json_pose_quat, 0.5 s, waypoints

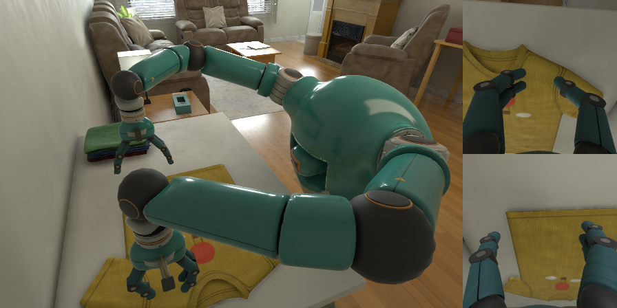R 581 -183 89, 0 -1 -100, -100 -1 0, 126, tips 0 -75 146, 12 74 147, -12 74 147. L 589 195 59, 0 0 -100, 100 0 0, 44, tips 0 31 146, 12 -30 147, -12 -30 147. Base. Camera 582 508 555, -31 -77 -56, -93 37 0
{"right": {"position": [0.581, -0.183, 0.089], "rotation": [0.004, 0.712, -0.702, 0.004], "gripper": 0.126, "thumb": [0.000, -0.075, 0.146], "index": [0.012, 0.074, 0.147], "middle": [-0.012, 0.074, 0.147]}, "left": {"position": [0.589, 0.195, 0.059], "rotation": [0.001, -0.708, -0.707, -0.001], "gripper": 0.044, "thumb": [0.000, 0.031, 0.146], "index": [0.012, -0.030, 0.147], "middle": [-0.012, -0.030, 0.147]}, "base": [0.000, 0.000, 0.000]}

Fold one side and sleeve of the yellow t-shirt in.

{"right": {"position": [0.582, -0.183, 0.084], "rotation": [0.003, 0.711, -0.703, 0.003], "gripper": 0.105, "thumb": [0.000, -0.061, 0.145], "index": [0.012, 0.059, 0.147], "middle": [-0.012, 0.059, 0.147]}, "left": {"position": [0.589, 0.195, 0.057], "gripper": 0.045, "thumb": [0.000, 0.032, 0.146]}}
